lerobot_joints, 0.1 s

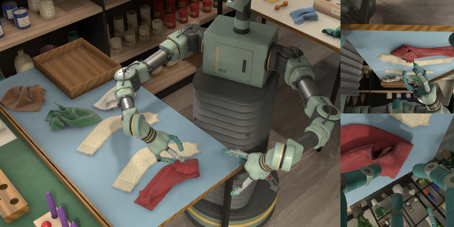R joints 82 25 -80 68 -92 103 67, 530 -53 81, -35 55 -76, -40 64 65, 50, tips 0 -33 147, 28 16 147, -29 17 147. L joints 89 39 -80 62 -97 117 -3, 564 209 147, -22 -57 -79, 95 6 -30, 142, tips 0 82 147, 71 -41 146, -71 -41 147. Torso joints 275. Base. Camera 1600 472 1315, -68 -35 -65, -44 90 -2
{"right_j1.pos": 81.6, "right_j2.pos": 25.4, "right_j3.pos": -80.2, "right_j4.pos": 68.2, "right_j5.pos": -91.8, "right_j6.pos": 103.5, "right_j7.pos": 67.0, "right_grip.pos": 35, "right_thumb_x.pos": 0.0, "right_thumb_y.pos": -33.0, "right_thumb_z.pos": 146.7, "right_index_x.pos": 28.1, "right_index_y.pos": 16.2, "right_index_z.pos": 146.7, "right_middle_x.pos": -28.7, "right_middle_y.pos": 16.6, "right_middle_z.pos": 146.7, "left_j1.pos": 89.2, "left_j2.pos": 38.7, "left_j3.pos": -79.8, "left_j4.pos": 61.8, "left_j5.pos": -96.7, "left_j6.pos": 117.0, "left_j7.pos": -3.1, "left_grip.pos": 100, "left_thumb_x.pos": 0.0, "left_thumb_y.pos": 81.7, "left_thumb_z.pos": 146.9, "left_index_x.pos": 71.2, "left_index_y.pos": -41.1, "left_index_z.pos": 146.1, "left_middle_x.pos": -71.1, "left_middle_y.pos": -41.0, "left_middle_z.pos": 146.6, "t1.pos": 275.3, "forward.pos": 0.0, "left.pos": 0.0, "turn_left.pos": 0.0}

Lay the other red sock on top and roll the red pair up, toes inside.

{"right_j1.pos": 85.4, "right_j2.pos": 25.0, "right_j3.pos": -82.1, "right_j4.pos": 71.5, "right_j5.pos": -95.0, "right_j6.pos": 103.9, "right_j7.pos": 71.1, "right_grip.pos": 35, "right_thumb_x.pos": 0.0, "right_thumb_y.pos": -33.3, "right_thumb_z.pos": 146.7, "right_index_x.pos": 28.7, "right_index_y.pos": 17.0, "right_index_z.pos": 146.7, "right_middle_x.pos": -29.1, "right_middle_y.pos": 16.6, "right_middle_z.pos": 146.6, "left_j1.pos": 89.2, "left_j2.pos": 38.7, "left_j3.pos": -79.8, "left_j4.pos": 61.8, "left_j5.pos": -96.7, "left_j6.pos": 117.0, "left_j7.pos": -3.1, "left_grip.pos": 100, "left_thumb_x.pos": 0.0, "left_thumb_y.pos": 81.6, "left_thumb_z.pos": 147.1, "left_index_x.pos": 71.1, "left_index_y.pos": -41.1, "left_index_z.pos": 146.1, "left_middle_x.pos": -71.2, "left_middle_y.pos": -41.1, "left_middle_z.pos": 146.7, "t1.pos": 275.3, "forward.pos": -0.3, "left.pos": -0.1, "turn_left.pos": 0.0}
